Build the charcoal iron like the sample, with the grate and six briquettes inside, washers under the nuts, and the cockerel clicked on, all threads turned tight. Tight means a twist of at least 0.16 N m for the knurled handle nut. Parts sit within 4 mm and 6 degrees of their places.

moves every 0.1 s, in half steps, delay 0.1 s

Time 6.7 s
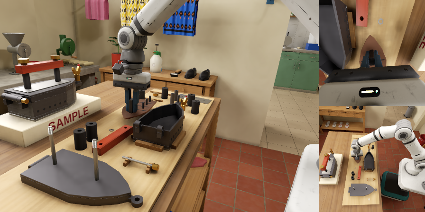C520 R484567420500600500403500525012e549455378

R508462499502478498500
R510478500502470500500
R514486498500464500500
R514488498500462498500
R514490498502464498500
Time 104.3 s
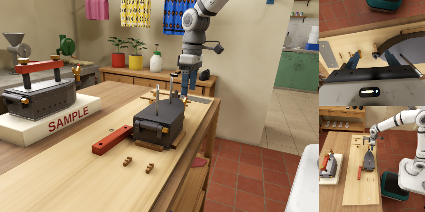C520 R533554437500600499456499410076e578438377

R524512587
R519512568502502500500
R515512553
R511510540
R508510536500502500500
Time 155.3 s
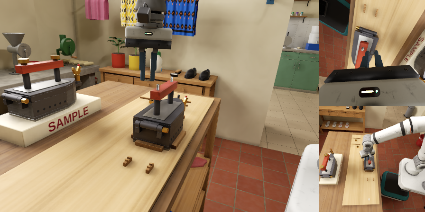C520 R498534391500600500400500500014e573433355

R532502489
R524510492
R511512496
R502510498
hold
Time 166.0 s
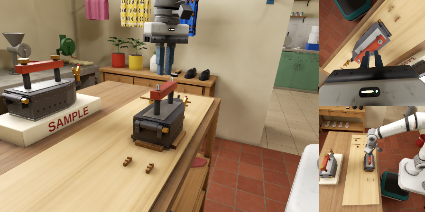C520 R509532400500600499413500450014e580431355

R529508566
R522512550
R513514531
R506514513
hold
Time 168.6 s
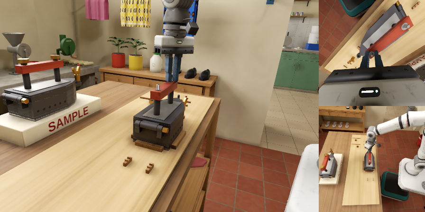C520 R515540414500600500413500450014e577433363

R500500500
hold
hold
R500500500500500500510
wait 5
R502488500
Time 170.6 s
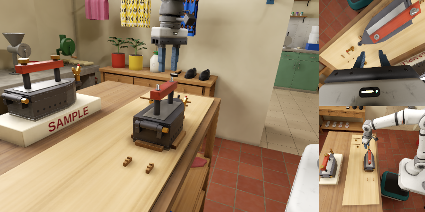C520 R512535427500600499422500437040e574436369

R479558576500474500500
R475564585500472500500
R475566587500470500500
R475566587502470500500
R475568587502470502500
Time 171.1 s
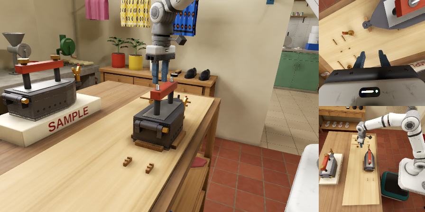C520 R506551447501600499440500420040e564449385

R476564581502472502500
R480556572502476500500
R484548558502482500500
R487542542502486500500
R492532523502492500500
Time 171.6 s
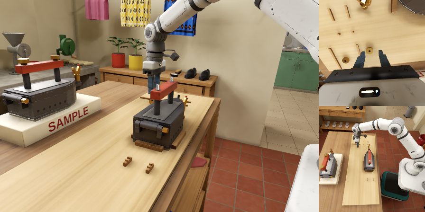C520 R501566466501600499458500409040e556467400

R496520510502496500500
R500508502
hold
R500500500
hold
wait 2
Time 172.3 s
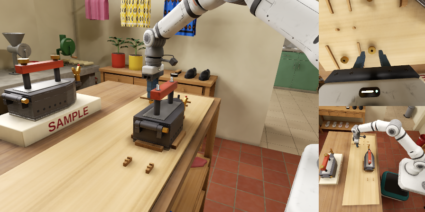C520 R500570468501600500461500408040e554472403

hold
R500510500
R500520500
R500528500498500500500
R500530500
R500524500
R500516500
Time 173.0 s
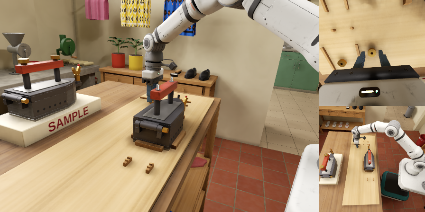C520 R500576468501600499461500408040e553475404

hold
hold
R502500500500500502483
hold
R500500500500500500500
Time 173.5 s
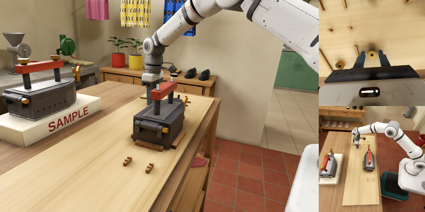C520 R500578468500600499461499408040e553475405

hold
hold
hold
R502488498500500500496
R503472492500498500500
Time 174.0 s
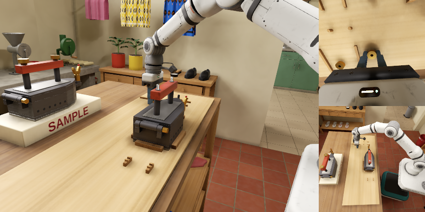C520 R500578468500600499461499408026e553476405

R508452475500490500500
R514438454500484500500
R519428434500478500500
R521426423500474500500
R522428419500470500500
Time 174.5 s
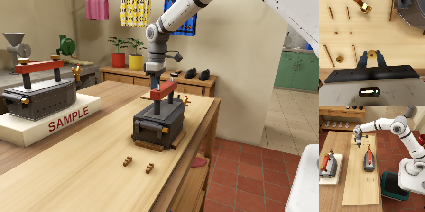C520 R503564457500600500473500404026e557463397

R524428419498470500500
R524428419498470498500
R524428419498472498500
R524430419500472500500
R524434421500472500500
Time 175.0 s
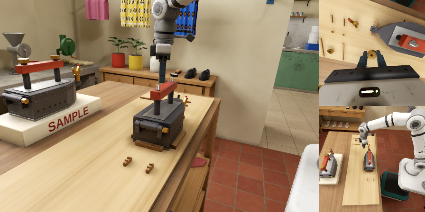C520 R509545436500600500499500400026e567444380

R522444429498474500500
R516456440498478500500
R512470455498484500500
R510480465500486500500
R510492467500488500500
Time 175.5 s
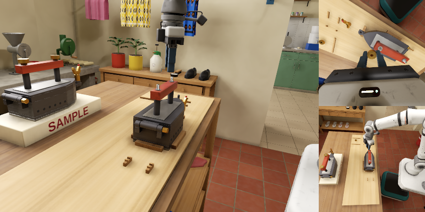C520 R513533420500600500519500402026e577434366

R510498467500488500500
R506506475
R504512487498496500500
hold
hold
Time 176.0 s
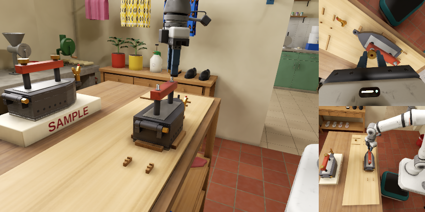C520 R515534414500600499526499403026e579432362

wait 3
R500500500
hold
hold
R500504500502500498500
R500510498
R500514498
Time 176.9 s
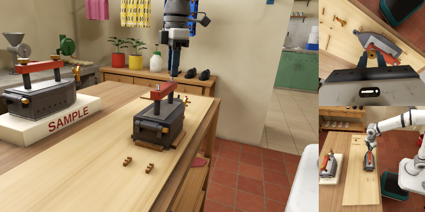C520 R515535414501600500526500403026e579432362

R500514500
R500512500
R500510500
hold
hold
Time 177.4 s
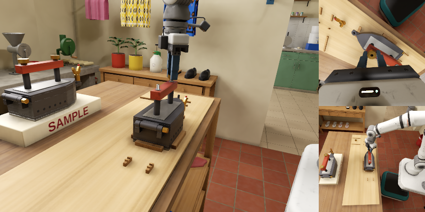C520 R515538414501600500526500403026e578433363

hold
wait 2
R500502500500542500504
R500502500500586500500
R500502500500606500500
R500502500500606500500
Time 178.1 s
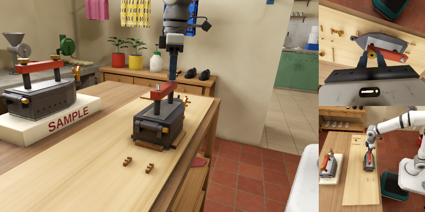C520 R515538414501600500487500401026e578433363

R500502500500608500500
R500502500500608500500
R500502500500608500500
R500502500500608500500
R500502500500608500500
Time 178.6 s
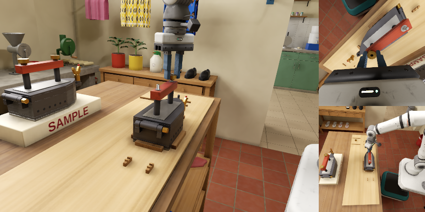C520 R515538414501600500411501454026e578433363

R500502500500608500500
R500502500500608500500
R500502500500608500500
R500502500500608500500
R500502500500608500500
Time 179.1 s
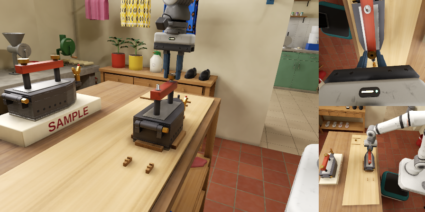C520 R515538414501600500412501547026e578433363

R500502500500608500500
R500504500500608500500
R500504500500608500500
R500504500500608500500
R500504500500608500500
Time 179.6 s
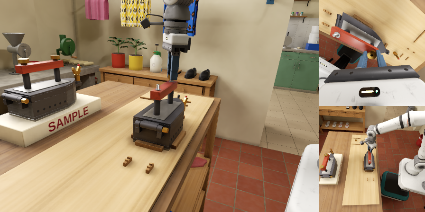C520 R515538414500600500489500599026e578433363

R500504500500600500500
R500504500500564500500
R500504500500526500510
R500504500500506500507
R500504500500492500500
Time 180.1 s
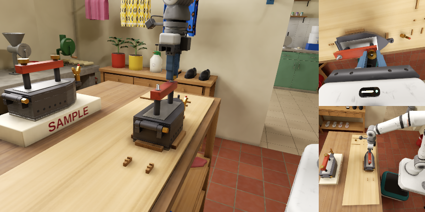C520 R515538414500600500545500589026e578433363

R500502500500452500500
R500498500500410500500
R500498500500390500500
R500500500500386500500
R500500500500384500500
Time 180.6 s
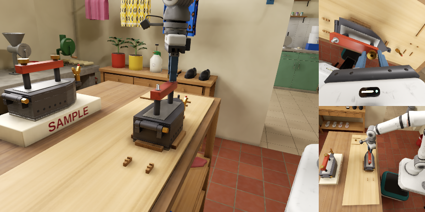C520 R515538414501600500483500598033e578433363

R500498500500384500500
R500498500500384500500
R500500500500386500500
R500500500500386500500
R500500500500384500500
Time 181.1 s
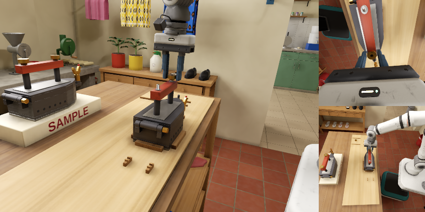C520 R515538414501600500406500534033e578433363

R500500500500384500500
R500500500500386500500
R500500500500386500500
R500500500500384500500
R500500500500384500500
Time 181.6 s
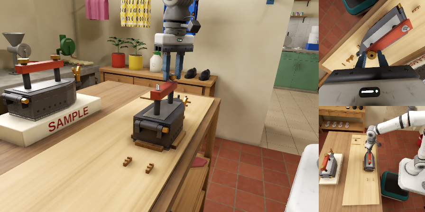C520 R515538414500600500423500436033e578433363

R500500500500386500500
R502498500500386500500
R502498500500384500500
R500500500500384500500
R500500500500384500500
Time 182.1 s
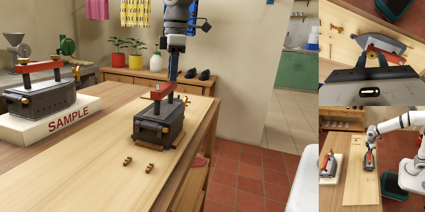C520 R515538414500600499517499401033e578433363

R500500500502386500500
R500500500502386500500
R500500500500384500500
R500500500500384500500
R500500500500386500500
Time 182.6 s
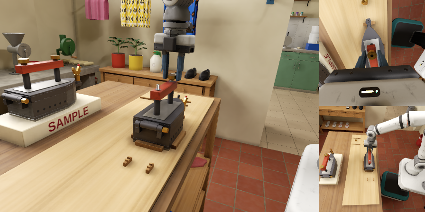C520 R515539414501600500594499466033e578433363

R500498498500386500500
R500498500500384500500
R500500500500392500500
R500500500500432500500
R500500500500474500500
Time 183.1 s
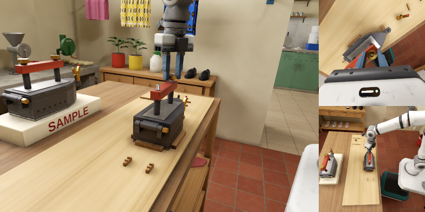C520 R515538414501600500580499559033e578433363

hold
R500500500500500500489
hold
hold
hold
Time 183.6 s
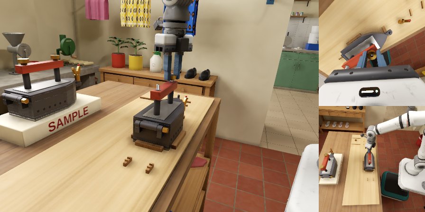C520 R515538414501600500577499563027e578433363

hold
R500500500500500500494
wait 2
R500500500500546500500
R500500500500594500500
R500500500500614500500
R500500500500614500500
R500500500500616500500
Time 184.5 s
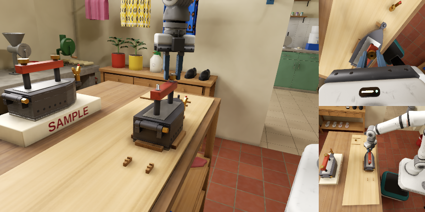C520 R515539414501600500599499515026e578433363

R500500500500616500500
R500500500500616500500
R500500500500616500500
R500500500500616500500
R500500500500614500500
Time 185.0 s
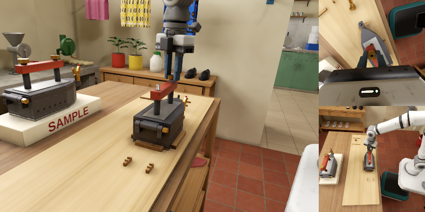C520 R515539414500600499563499422026e578433363

R500500500500614500500
R500500500500616500500
R500500500500616500500
R500500500500616500500
R500500502500616500500
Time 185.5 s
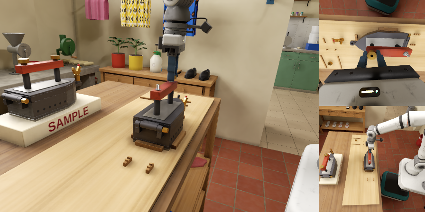C520 R515539414500600500464500407026e578433363

R500500502500616500500
R500500502500616500500
R500500502500616500500
R500500502500614500500
R500500502500614500500
